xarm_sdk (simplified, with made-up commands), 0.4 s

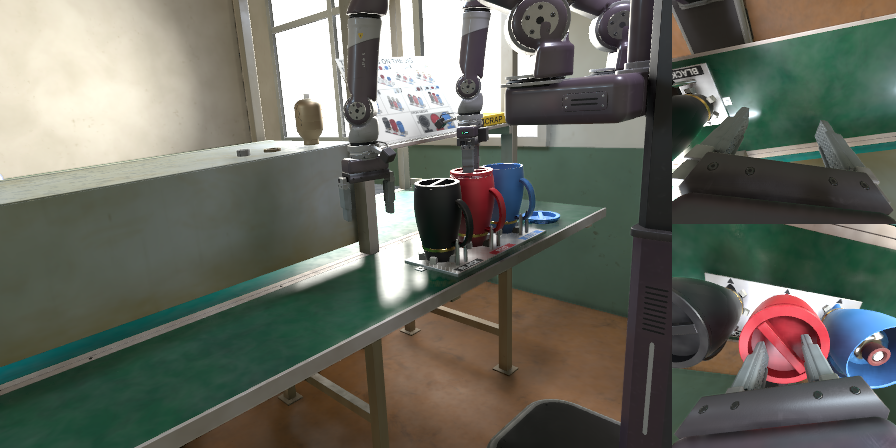R 349 -11 972, -1 -1 -100, 35 -94 1, 47. L 345 388 945, 0 0 -100, 34 94 0, 94. Base. Camera -418 1100 1197, 75 -61 -25, -64 -76 -9
right.set_servo_cartesian([349.1, -11.5, 971.8, 179.7, 0.6, 20.5])
right.set_gripper_position(427)
left.set_servo_cartesian([345.2, 388.3, 944.7, -179.8, -0.2, 159.9])
left.set_gripper_position(846)
base.move(0.0, 0.0, 0.0)

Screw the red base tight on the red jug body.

right.set_servo_cartesian([349.1, -11.4, 971.7, 179.9, 0.2, 20.4])
right.set_gripper_position(78)
left.set_servo_cartesian([345.1, 388.3, 944.8, -179.8, -0.2, 159.9])
base.move(0.1, -0.1, 0.0)
